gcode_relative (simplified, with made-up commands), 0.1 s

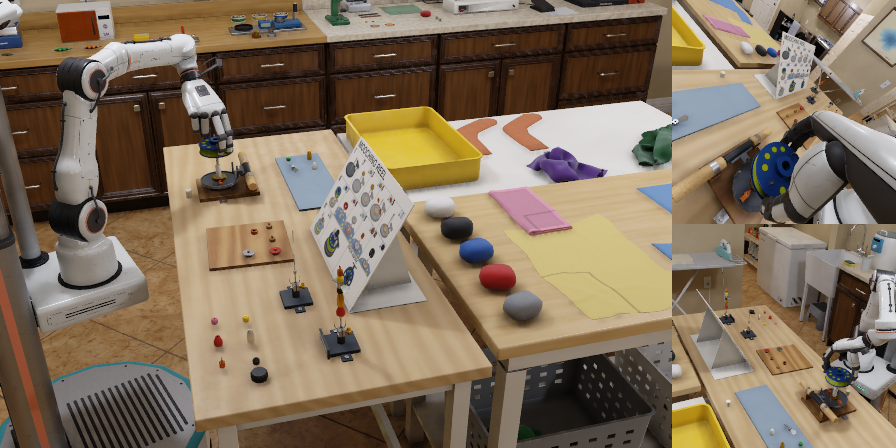R 520 150 158, 0 1 -100, 4 -100 -1, 93, tips 22 9 177, 34 124 178, 8 122 178, -15 60 79, -31 59 72. Base. Camera -246 -1810 999, 46 75 -48, 85 -53 -2

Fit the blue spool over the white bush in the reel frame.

G91 G1 X-0.5 Y0.4 Z-4.2 A-0.4 B-0.4 C-0.2 S77.9
